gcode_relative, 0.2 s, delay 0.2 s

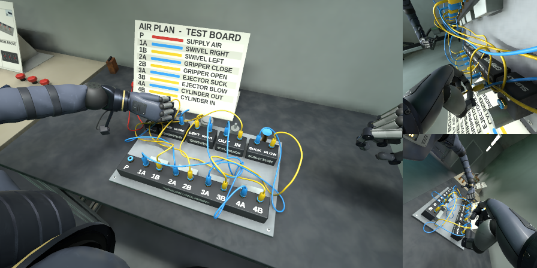R 453 -152 216, 5 43 -90, -18 89 41, 13, tips 17 27 106, 17 67 108, 6 43 74, -10 40 66, -22 39 60. L 512 335 90, 87 -19 -46, 22 98 0, 0, tips 17 -38 108, 19 -52 109, 7 -44 74, -10 -40 66, -21 -39 60. Base. Head 26 49. Camera 120 34 518, 59 29 -75, 44 -90 0

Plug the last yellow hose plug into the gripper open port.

T1 G91 G1 X0.0 Y0.0 Z0.0 A0.0 B0.0 C0.0 S13.1
T2 G91 G1 X-0.1 Y-0.1 Z-2.8
T2 M100 (thumb) -0.1 -4.1 -2.0
T2 M100 (index) 0.9 3.8 -3.0
T2 M100 (middle) 0.0 0.0 -2.0
T2 M100 (ring) 0.0 0.0 -2.0
T2 M100 (little) 1.2 0.5 -2.8
